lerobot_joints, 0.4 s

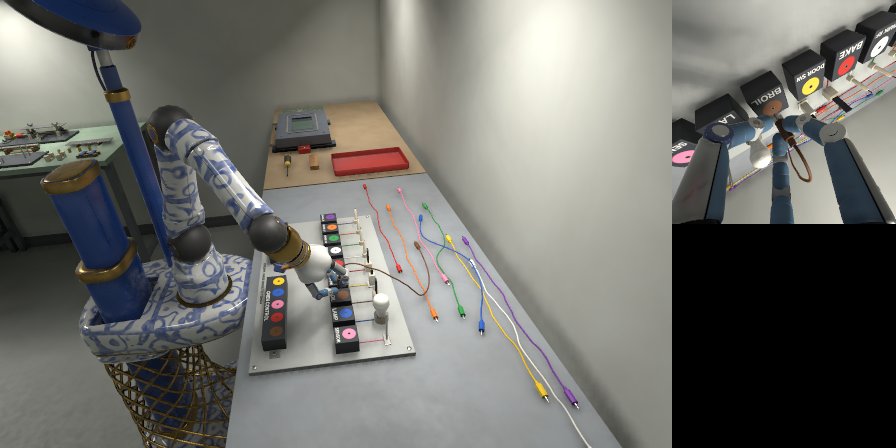R joints 45 9 -2 118 47 54 -116, 444 -194 92, 52 30 -80, 60 54 59, 14, tips 0 -23 146, 13 0 144, -10 0 143. Torso joints 432. Base. Camera 412 -934 702, 4 85 -52, 99 -9 -7
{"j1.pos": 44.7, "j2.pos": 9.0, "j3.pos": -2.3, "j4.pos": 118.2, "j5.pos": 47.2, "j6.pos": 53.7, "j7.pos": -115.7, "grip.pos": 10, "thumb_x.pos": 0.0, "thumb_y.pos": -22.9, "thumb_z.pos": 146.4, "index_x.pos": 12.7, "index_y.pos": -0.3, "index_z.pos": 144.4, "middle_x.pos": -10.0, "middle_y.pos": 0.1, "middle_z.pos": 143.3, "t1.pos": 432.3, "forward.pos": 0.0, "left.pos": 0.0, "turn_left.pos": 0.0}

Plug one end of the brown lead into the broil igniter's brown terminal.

{"j1.pos": 44.9, "j2.pos": 9.6, "j3.pos": -2.1, "j4.pos": 118.5, "j5.pos": 48.4, "j6.pos": 53.4, "j7.pos": -116.9, "grip.pos": 0, "thumb_x.pos": 0.0, "thumb_y.pos": -23.1, "thumb_z.pos": 146.4, "index_x.pos": -7.4, "index_y.pos": -1.6, "index_z.pos": 133.9, "middle_x.pos": 8.7, "middle_y.pos": -2.2, "middle_z.pos": 133.6, "t1.pos": 432.3, "forward.pos": -0.2, "left.pos": -0.1, "turn_left.pos": 0.0}
